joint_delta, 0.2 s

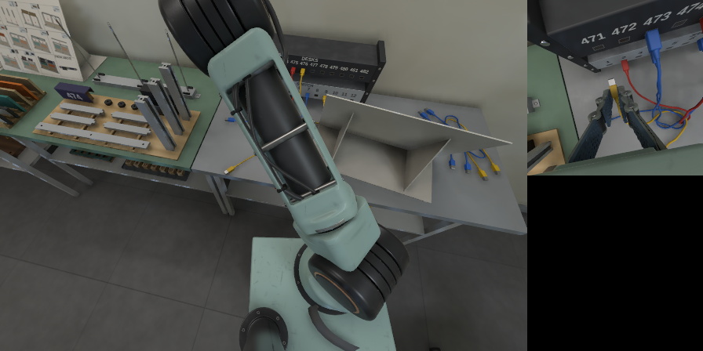R joints -46 47 -39 83 25 42 16, 651 196 880, 33 -7 -94, -19 -98 0, 13. Torso joints 287. Base. Camera -14 137 1406, 49 1 -87, 3 -100 0

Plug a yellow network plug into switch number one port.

R522527517484511482490487 B500500500
